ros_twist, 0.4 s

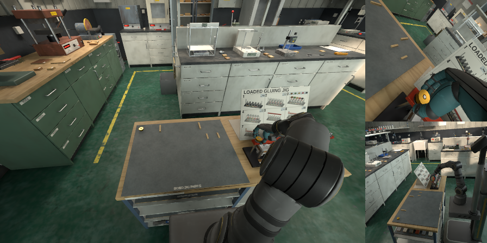R 407 -256 142, -2 -1 -100, 100 10 -2, 29, tips 13 19 105, 18 60 105, 4 60 105. Base. Camera 22 150 633, 74 -8 -67, -10 -99 0

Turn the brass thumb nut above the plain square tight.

twist: {linear: {x: 0.000, y: -0.001, z: 0.001}, angular: {x: 0.01, y: -0.01, z: 2.17}}
gripper: {position: 0.029}
thumb: {thumb_x: 0.000, thumb_y: 0.000, thumb_z: 0.000}
index: {index_x: 0.000, index_y: 0.000, index_z: 0.000}
middle: {middle_x: 0.000, middle_y: 0.000, middle_z: 0.000}
cmd_vel: {linear: {x: 0.000, y: 0.000}, angular: {z: 0.000}}
